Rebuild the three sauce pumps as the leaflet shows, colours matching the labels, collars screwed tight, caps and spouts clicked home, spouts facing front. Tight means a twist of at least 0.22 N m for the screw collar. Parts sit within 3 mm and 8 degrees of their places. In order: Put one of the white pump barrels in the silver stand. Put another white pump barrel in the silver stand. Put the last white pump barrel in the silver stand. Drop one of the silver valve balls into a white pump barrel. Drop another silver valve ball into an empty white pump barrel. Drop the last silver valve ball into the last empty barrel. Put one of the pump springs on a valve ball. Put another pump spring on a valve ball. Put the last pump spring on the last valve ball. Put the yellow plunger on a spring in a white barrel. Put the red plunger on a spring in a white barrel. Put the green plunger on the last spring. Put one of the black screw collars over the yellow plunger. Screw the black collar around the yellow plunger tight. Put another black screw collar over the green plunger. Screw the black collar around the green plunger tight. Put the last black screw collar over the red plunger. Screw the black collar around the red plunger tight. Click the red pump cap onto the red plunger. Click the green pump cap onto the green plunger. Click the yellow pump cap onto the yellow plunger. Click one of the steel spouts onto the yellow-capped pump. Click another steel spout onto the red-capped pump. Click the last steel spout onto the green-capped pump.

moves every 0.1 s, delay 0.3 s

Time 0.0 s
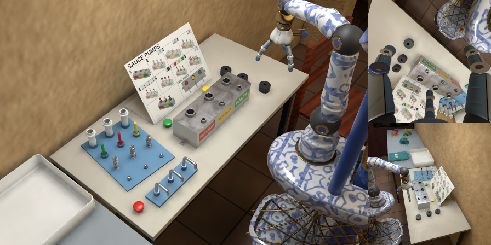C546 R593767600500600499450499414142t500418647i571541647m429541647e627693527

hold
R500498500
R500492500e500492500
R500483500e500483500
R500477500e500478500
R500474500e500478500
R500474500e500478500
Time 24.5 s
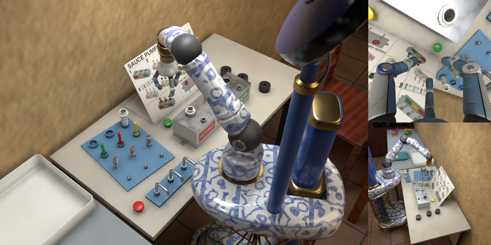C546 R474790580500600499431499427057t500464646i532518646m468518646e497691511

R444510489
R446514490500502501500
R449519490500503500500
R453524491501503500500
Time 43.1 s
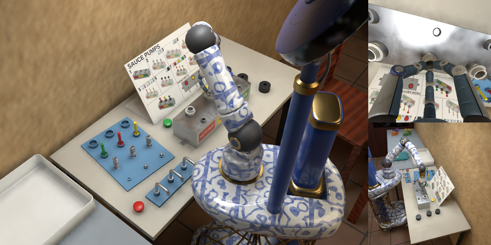C546 R523801590500600500415500447020t500482646i516509647m485509646e510690525

R480486477
R470491466500498500500e493486468
R465497459
R464500457499498500500
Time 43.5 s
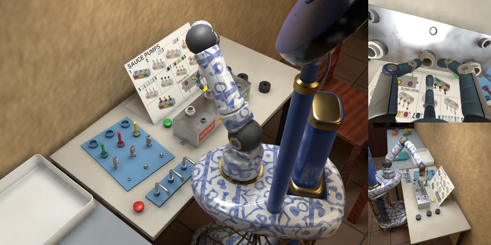C546 R520797587500600500415500447040t500472646i524514647m476514646e510686519

R464501458499498500500
R463503457499497500500
R463504457499497500500
R464505459e495496474
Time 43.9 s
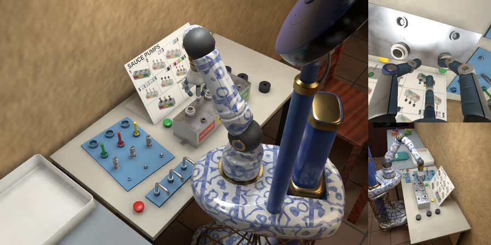C546 R506795570500600500417500445040t500472646i524514647m476514646e509681505

R464507458499498500500e493498475
R464508458500497500500e493500477
R464510458e493501479
R465511459499498501500e490503480
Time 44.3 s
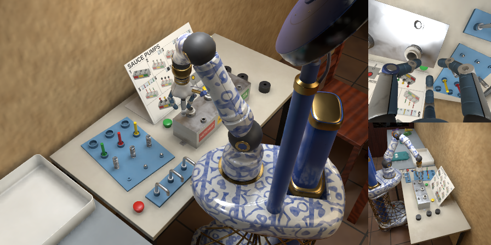C546 R491797552500600500419500442040t500472646i524514647m476514646e507679493

R465513459499498501500
R465516460499497500500
R467520461
R468524462500498501500
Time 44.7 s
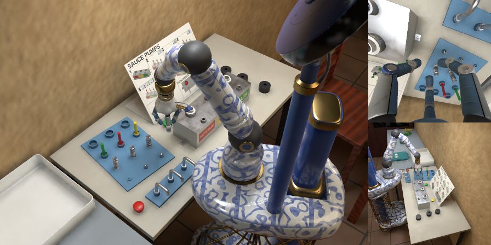C546 R476802535500600500421500439040t500472646i524514647m476514646e503680484

R471529466500498501500
R476533472499498501500
R485532483499498501500
R493525492e484515501
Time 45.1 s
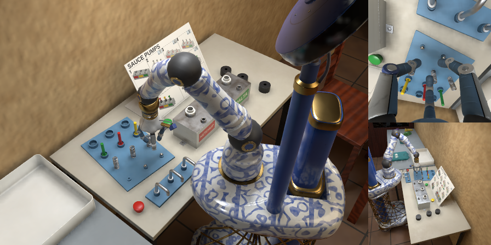C546 R463811518501600501423501437040t500472646i524514647m476514646e494686478

R498514498e491509501
Re497503501
hold
hold
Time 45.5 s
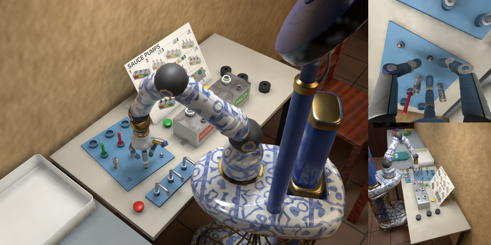C546 R457823512500600500424500435040t500472646i524514647m476514646e487693477

R500500500
hold
hold
hold
R500504500t500504500i495498500m504498500
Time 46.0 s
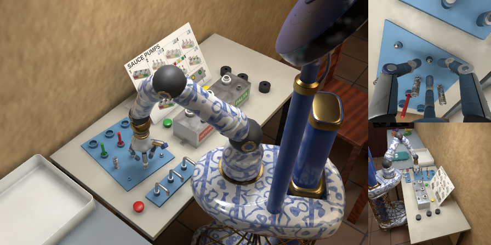C546 R457823512500600500424500435040t500472646i524514647m476514646e487693477

R500510500
R500516500t500504500i495497500
R500518500t500504500i495497500m504498500
R499515501t500504500i496497500m504498500
R500511500t500504500i495497500m504498500
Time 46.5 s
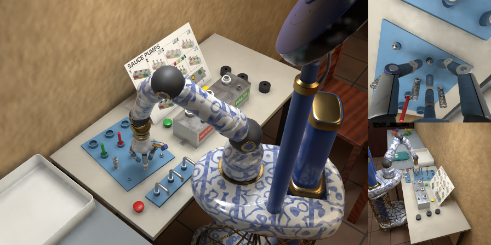C546 R457827512500600500424500435032t500476646i520512647m479512646e485695479

R500505500t500504500i495497500m504498500
Rt500504500i495497500m504498500
Rt500504500i495497499m504498500
Rt500504500i495497499m504497500
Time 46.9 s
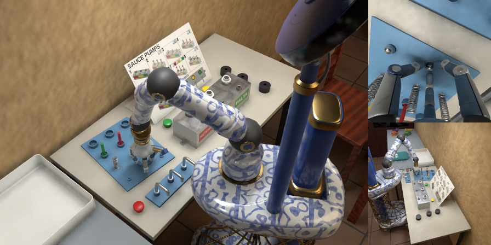C546 R457832512500600500424500435022t500481646i515509647m483510646e482698481

Rt500504500i499499499m504497500
Rt500504500m504497500
Rt500499500m504498500
Rt500501499i498499499m502499499
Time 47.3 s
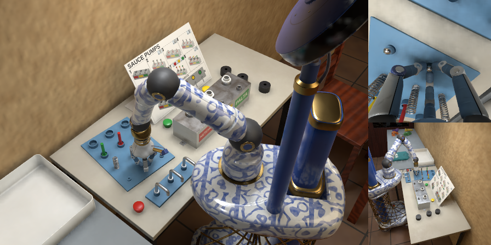C546 R457832512500600500424500435013t500485647i512507647m487507647e482698481

Rt500505498i493496497m505497497
Rt500505498i494497497m504498497
R501498501
R504488505i495497498
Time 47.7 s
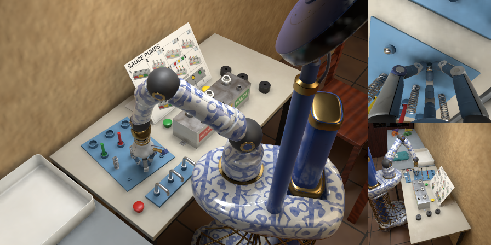C546 R457832512500600500424500435011t500485646i512507646m489506647e482698481

R509477511
R518469520500501500500m504497498
R527467530
R531468535500501500500t500504498i495496497m505497497
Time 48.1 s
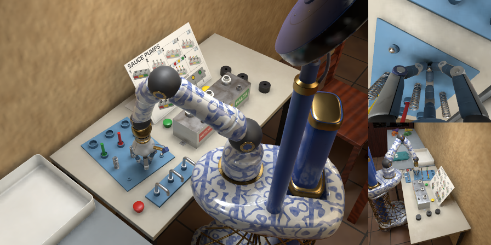C546 R459827514500600500424500435010t500486646i511507646m489506646e485694481

R532469537500502499500t500505498i494496497m506497497e524482510
R533470538e522485509
R532471537501501499500i494496497e522486510
R533472538e521487512
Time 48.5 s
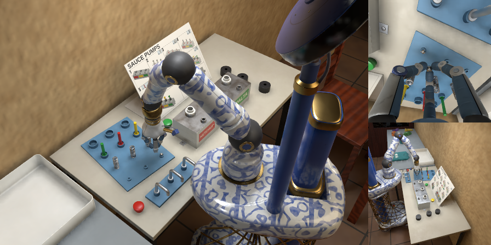C546 R471814527499600500423499437010t500486646i511506646m489506646e496685487

R534473538500501499500e519490512
R534474539500502499500
R534476540
R535480540
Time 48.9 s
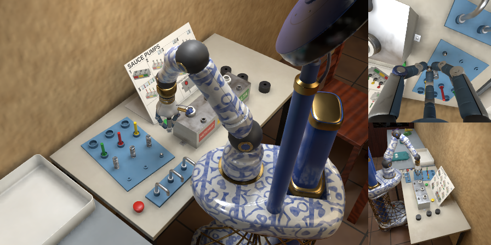C546 R484802543500600500422500437010t500486646i511506646m489506646e505679492

R534485539500501500500
R526495529
R516504519
R507506509501500499500
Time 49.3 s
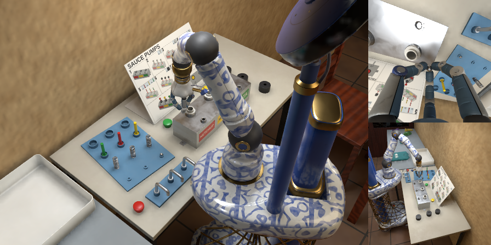C546 R498793560500600499421499439010t500486646i511506646m489506646e511678499

R502503503
hold
hold
hold
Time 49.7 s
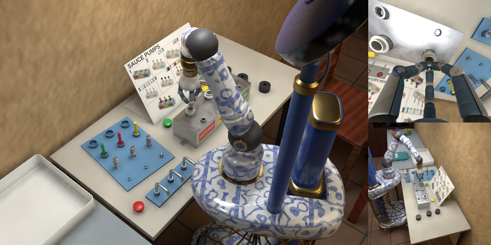C546 R503795565500600500421500439010t500486646i511506646m489506646e511679503

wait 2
R500507500
R500513500
R500515500
R500512500e492506505
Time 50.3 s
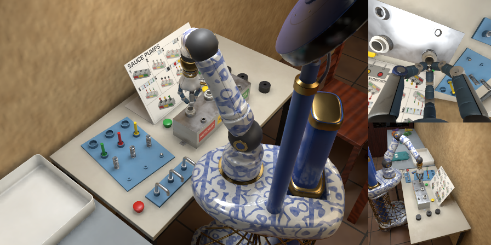C546 R503795565500600500421500439010t500486646i511506646m489506646e510680503

R500507500i494495497m505496498
hold
R500500500
hold
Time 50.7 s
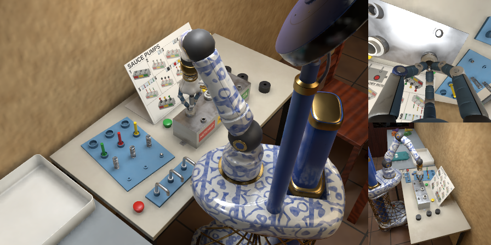C546 R503801565500600500421500439010t500486646i511506646m489506646e507682505

Rt500504498i496496497m504497497
Rt500501499i498499499m501499499
Rt500499500i501500500m499500500
Rt500499500i501501500m499501500
